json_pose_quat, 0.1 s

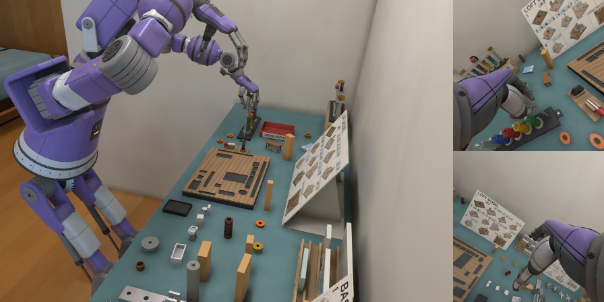R 462 -26 1304, 0 0 -100, 100 0 0, 96, tips 15 -12 123, 21 106 124, 4 106 125, -13 107 122. L 434 552 957, 0 -1 -100, -100 0 0, 9, tips 15 -34 124, 24 -57 125, 6 -59 125, -10 -43 55. Base. Camera 721 -963 1552, -21 86 -47, 96 27 6
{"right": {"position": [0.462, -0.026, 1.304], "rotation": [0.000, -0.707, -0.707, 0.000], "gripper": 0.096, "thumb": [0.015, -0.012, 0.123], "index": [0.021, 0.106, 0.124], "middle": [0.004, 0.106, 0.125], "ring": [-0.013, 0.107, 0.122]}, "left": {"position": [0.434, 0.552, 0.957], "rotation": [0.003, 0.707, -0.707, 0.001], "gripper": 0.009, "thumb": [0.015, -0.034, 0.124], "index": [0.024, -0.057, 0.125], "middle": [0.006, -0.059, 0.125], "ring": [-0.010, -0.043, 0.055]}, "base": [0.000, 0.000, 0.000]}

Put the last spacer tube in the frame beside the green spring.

{"left": {"position": [0.434, 0.552, 0.947], "gripper": 0.000, "thumb": [0.016, -0.047, 0.120], "index": [0.022, -0.051, 0.123], "middle": [0.006, -0.053, 0.122]}}
